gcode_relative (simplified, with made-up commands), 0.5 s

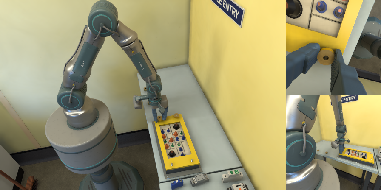R 388 -160 61, 0 0 -100, -95 32 0, 26. Base. Camera 40 -889 973, 27 69 -67, 89 -45 -11

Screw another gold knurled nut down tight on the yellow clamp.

G91 G1 X10.7 Y7.2 Z-0.3 A-0.4 B0.3 C-60.9 S0.0
